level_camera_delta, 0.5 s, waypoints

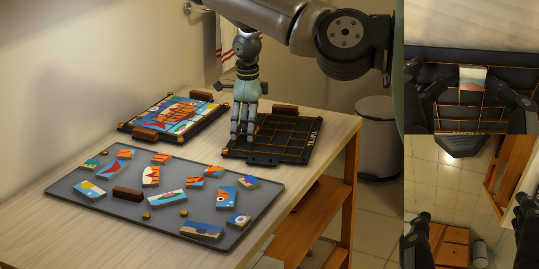R 490 575 1383, 0 100 0, -97 0 25, 126, tips 0 -75 145, 23 74 147, 0 74 147, -23 74 147. L 88 747 1530, 0 100 0, 32 0 95, 39, tips 0 30 145, 23 -78 145, 0 -26 146, -23 -78 145. Base. Camera 1632, -3 45 89, 100 6 0

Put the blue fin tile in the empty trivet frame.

R500500500500500500500 L498481499500500500517t500509500i500489494m500490500r500488493 B500500500
